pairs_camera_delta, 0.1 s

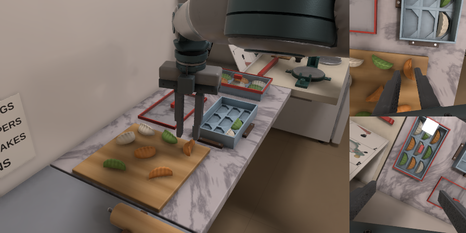R 130 -317 1040, 0 87 50, -20 49 -85, 128. L 32 38 755, -1 86 50, 96 15 -24, 29. Camera 473, 0 -86 -50

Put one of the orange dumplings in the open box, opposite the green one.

R: position x=+0 y=+0 z=+0 rotation rx=+0.1 ry=+0.0 rz=+0.0 | L: position x=+1 y=+2 z=+1 rotation rx=+0.0 ry=+0.1 rz=-0.1
